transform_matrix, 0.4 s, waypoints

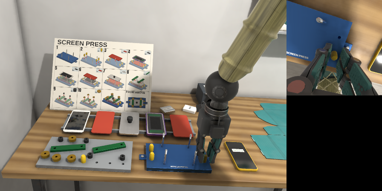R 564 -238 46, 0 0 -100, -48 -88 0, 22. Base. Camera 172 249 533, 76 -47 -46, -49 -87 7
matrix: 0.876 -0.482 -0.004 0.564 -0.482 -0.876 0.002 -0.238 -0.004 0.000 -1.000 0.046; gripper: 0.022
base: 0.000 0.000 0.000

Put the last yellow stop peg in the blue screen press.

matrix: 0.876 -0.482 -0.004 0.564 -0.482 -0.876 0.001 -0.237 -0.004 0.001 -1.000 0.060
